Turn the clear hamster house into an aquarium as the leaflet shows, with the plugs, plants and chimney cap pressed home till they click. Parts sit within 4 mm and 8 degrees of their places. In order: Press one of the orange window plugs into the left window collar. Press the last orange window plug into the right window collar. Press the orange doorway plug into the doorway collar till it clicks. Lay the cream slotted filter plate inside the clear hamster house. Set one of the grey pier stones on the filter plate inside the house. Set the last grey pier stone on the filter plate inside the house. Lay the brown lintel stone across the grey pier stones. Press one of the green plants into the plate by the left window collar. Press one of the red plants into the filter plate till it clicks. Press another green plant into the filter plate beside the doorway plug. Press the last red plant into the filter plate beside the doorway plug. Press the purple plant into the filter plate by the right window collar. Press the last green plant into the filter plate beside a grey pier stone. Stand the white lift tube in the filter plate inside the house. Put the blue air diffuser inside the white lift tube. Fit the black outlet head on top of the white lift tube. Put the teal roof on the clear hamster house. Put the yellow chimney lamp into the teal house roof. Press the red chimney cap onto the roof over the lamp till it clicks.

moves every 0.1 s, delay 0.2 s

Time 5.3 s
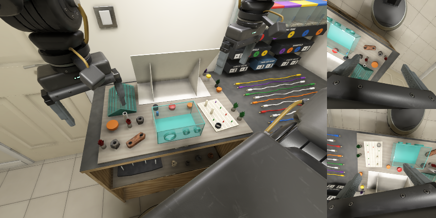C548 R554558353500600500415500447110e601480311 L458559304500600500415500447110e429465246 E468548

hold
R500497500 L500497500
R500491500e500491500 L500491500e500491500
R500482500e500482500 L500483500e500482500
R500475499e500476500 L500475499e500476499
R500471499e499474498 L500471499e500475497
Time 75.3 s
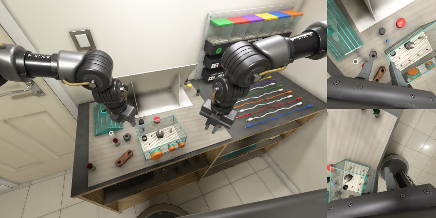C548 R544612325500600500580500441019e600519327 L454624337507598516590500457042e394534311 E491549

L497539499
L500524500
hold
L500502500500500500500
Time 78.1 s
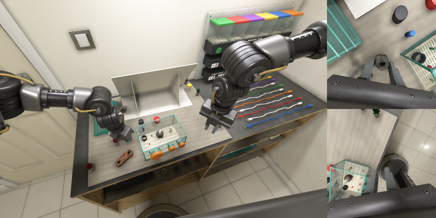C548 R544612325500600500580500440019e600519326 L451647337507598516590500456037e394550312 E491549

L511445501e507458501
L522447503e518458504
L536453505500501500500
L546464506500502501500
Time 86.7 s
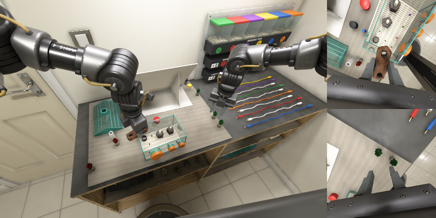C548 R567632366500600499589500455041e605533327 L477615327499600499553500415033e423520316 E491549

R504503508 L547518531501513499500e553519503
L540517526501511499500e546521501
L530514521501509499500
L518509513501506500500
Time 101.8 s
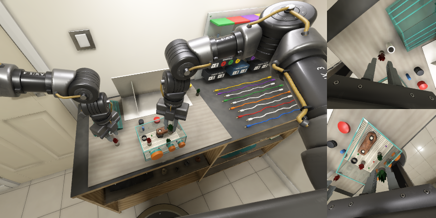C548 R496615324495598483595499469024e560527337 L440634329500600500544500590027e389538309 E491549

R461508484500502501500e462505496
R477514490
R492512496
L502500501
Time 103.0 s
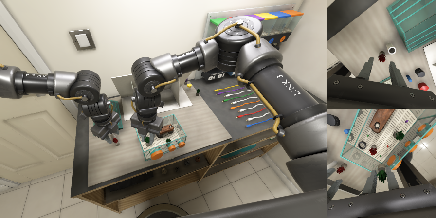C548 R481627319494598483594500467024e541536337 L440637329500600500544500590041e390540310 E491549

R500533500 L500520500
R500523500 L500512500
R501516499
R500511499
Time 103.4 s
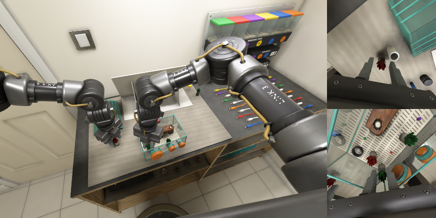C548 R481641319494598483594500467024e540546337 L440646330500600499544500590041e391547310 E491549

R500510499
R500512500
R500514500
R501514499
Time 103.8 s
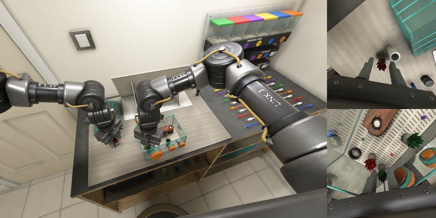C548 R480643319493598484594501467024e539548338 L440646330500600500544500590041e390547311 E491549

R501513499
R501509499
R501505500
R501502500
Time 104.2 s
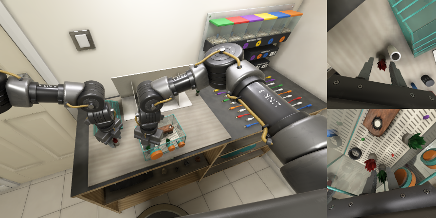C548 R480643319493598484594502467024e540549338 L440646330500600500544500590041e390547311 E491549

R501499500
hold
R501499500
hold
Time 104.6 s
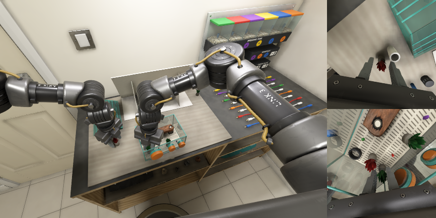C548 R481643319493598484594501467024e540548337 L440646330500600500544500590041e391547310 E491549

hold
hold
hold
R502500500
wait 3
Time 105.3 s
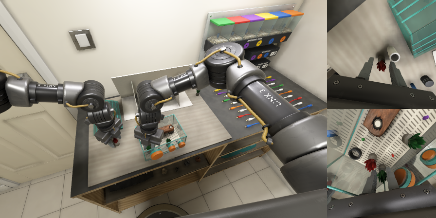C548 R481643319493598484594501467024e540548337 L440646330500600500544500590041e391547310 E491549

R501500500500500499510 L500500500500500500460
R501500500500500499504
hold
hold
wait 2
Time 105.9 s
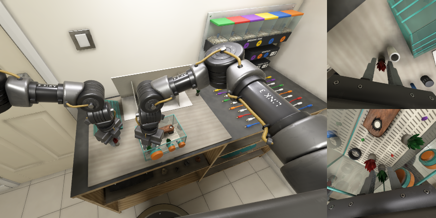C548 R481643319494598484594500467028e540548337 L440646330500600500544500590022e391547310 E491549

R500492500 L501493499
R500479500e502483499 L502481499
R502463500500500501500e508470501 L508466499500502500500
R507450500e513461500 L518456497500505500500
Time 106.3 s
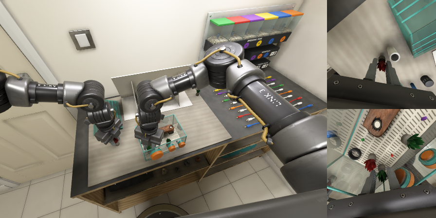C548 R481641319494598484594500467028e540545337 L440644329500600500544500590022e390545310 E491549

R519446501502500500500 L531454495500508500500
R533450502503500499500 L542458495500510500500e533466509
R545461504504500498500 L548466494499512501500e544462510
R555471506504500497500 L553470494499513500500e551466509
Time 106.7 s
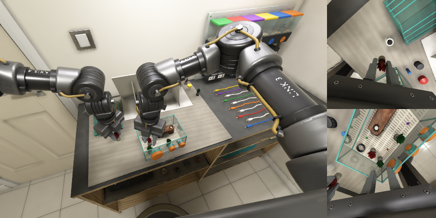C548 R488620319494599486594501467028e549530338 L451626328500600500552500585022e398532313 E491549

R560481505505500497500 L555476493500514500500e551474507
R563491505505500497500 L557483492500515500500
R562499505505500498500 L557490492500515500500
R561506506505500498500 L557496493500514500500
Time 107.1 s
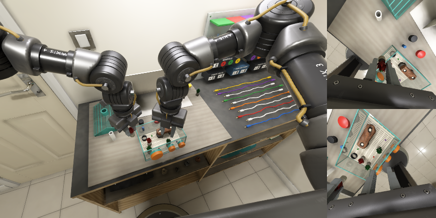C548 R510611321497600493594501467028e569521336 L472616325499600500568501574022e418521315 E491549

R553510505504500498500e542499490 L548503494500512499500
R540509503503499498500e528492490 L530512496500508499500
R523505501502500498500e514491493 L512513498
L501508499
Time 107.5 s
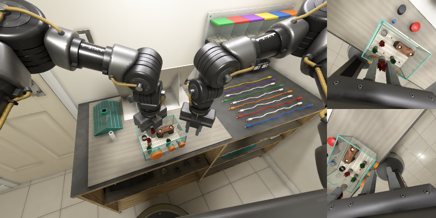C548 R531614323499600499594501467028e586520332 L490616323499600499579501561022e434522317 E491549

R500500500 L498503500
hold
L501500500
hold
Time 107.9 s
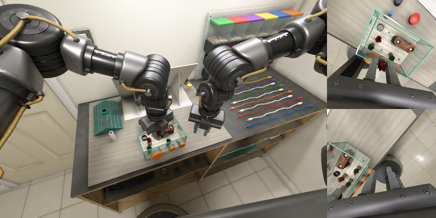C548 R534614323500600500594500467028e589519331 L492619323500600500579500561022e437524317 E491549

hold
hold
R498500500
hold
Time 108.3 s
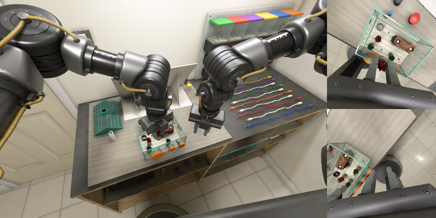C548 R534614323500600500594500467028e588519331 L492619323500600500579500561022e436524317 E491549

hold
hold
hold
L499511499500501500500
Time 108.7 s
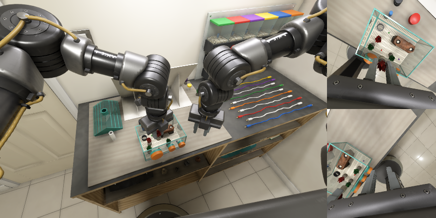C548 R534614323500600500594500467028e588519331 L492619323500600500579500561022e436524317 E491549

L499524498
L500537498
L501542499
L500540500e508527503
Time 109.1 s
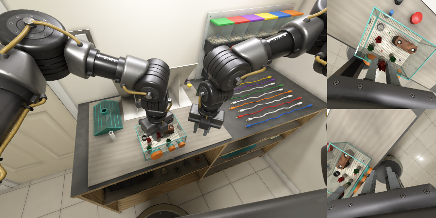C548 R534614323500600500594500467028e588519331 L492625322500600499580501561022e437530319 E491549

L499532500e505520502
L500522500e504514501
L500515499e501513501
L500511500
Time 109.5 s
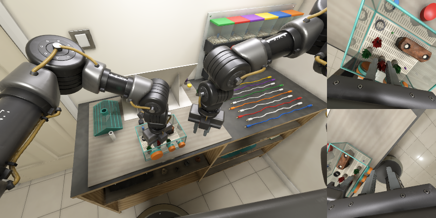C548 R534615323500600500594500467028e588519331 L492641322500600499580501560022e439540319 E491549

L500511500
L500512500
L500515500
hold
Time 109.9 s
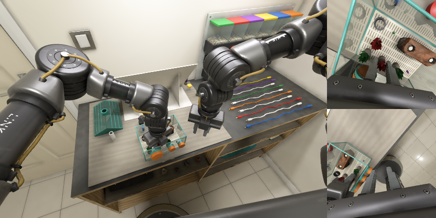C548 R534615324500600500594500467028e588520332 L492643323500600500580500561022e440542321 E491549

hold
L499510500499501501500
L499507500
L499503500
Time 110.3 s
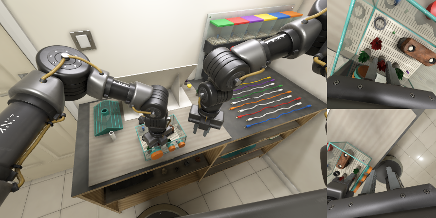C548 R534615324500600500594500467028e588520332 L492643323501600500579499561022e439543321 E491549

L499500500
hold
hold
hold
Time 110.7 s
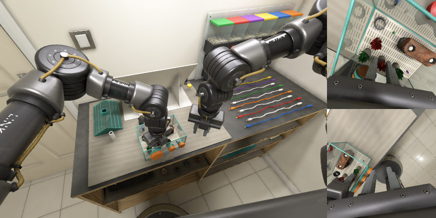C548 R534615323500600500594500467028e588519331 L492643322501600500580500561022e439542320 E491549

L500500499500500501510
L500500499500500501504
L500494499
L500482500499500500500
L500469500
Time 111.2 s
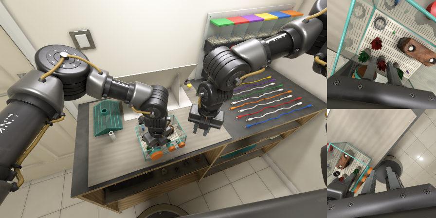C548 R534615323500600500594500467028e588519331 L492643322500600500580500561032e439542320 E491549

L499459500
L500460500e495468496
L500467500e498472495
L500480500500500500500e497484497
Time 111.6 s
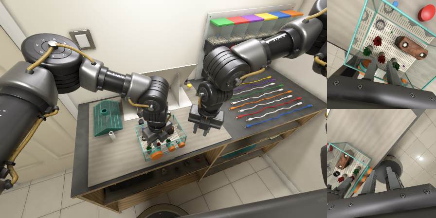C548 R534615323500600500594500467028e588519331 L492628322501600499580500561026e437531319 E491549

Le498494499
L500498500
hold
hold
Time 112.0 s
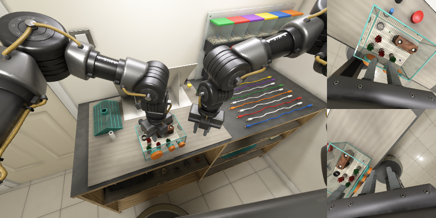C548 R534614323500600500594500467028e588519331 L492623322501600500580500561026e436527318 E491549

hold
B500500506
B500500516
B500500528
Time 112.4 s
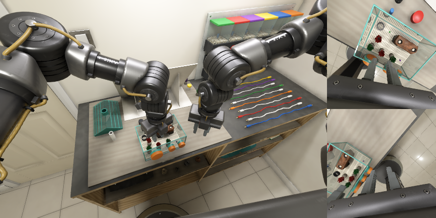C548 R534615323500600500594500467028e588519331 L492623322500600499580500561026e436527318 E491549

L497500500 B500500539
B500500549
R498500500500499500500 B500500558
B500500565
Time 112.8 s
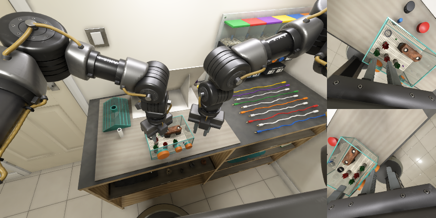C548 R534615323500600500594500467028e588519331 L491623322500600499580500561026e436527318 E491549

B500500570
B500500575
B500500576
B500500578
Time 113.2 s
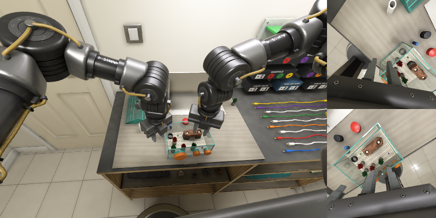C548 R533615323500600500595500468028e588519331 L491623322501600499580500561026e436527318 E491549

B500500576
B500500574
B500500571
B500500563
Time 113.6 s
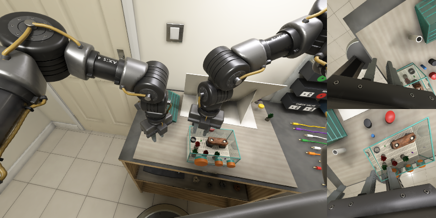C548 R534615323500600500595500468028e591519329 L491623322501600499580500561026e439527319 E491549

B500500555
B500500547
B500500537
B500500526
